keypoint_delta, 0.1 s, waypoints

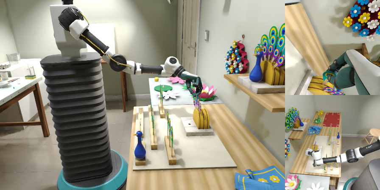R 281 407 1063, 10 79 -61, 99 -12 1, 0, tips 15 39 124, 23 49 125, 6 51 125, -10 43 55, -22 42 51. Base. Camera 1332, -1 35 94, 100 4 0

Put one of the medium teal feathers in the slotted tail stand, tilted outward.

R501506492499499498499500499t502514495i498492497m500494496r500499500l501500500 B500500500
